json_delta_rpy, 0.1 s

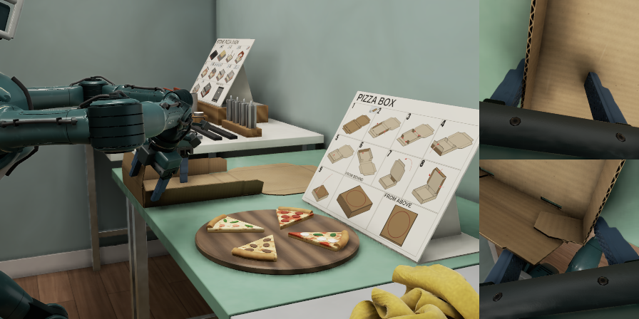R 390 -98 858, -24 46 -85, 39 -76 -52, 78. L 535 109 817, 1 6 -100, 0 -100 -6, 65. Base. Camera 118 -1331 1198, 37 90 -22, 92 -38 0

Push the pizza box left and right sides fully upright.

{"right": {"position": {"x": 1.0, "y": 2.5, "z": -0.9}, "rotation": {"roll": 0.1, "pitch": 0.0, "yaw": -1.4}, "grip": 0.67}, "left": {"position": {"x": -0.2, "y": -1.0, "z": -0.6}, "rotation": {"roll": -0.5, "pitch": -0.1, "yaw": -0.2}, "grip": 0.56}}
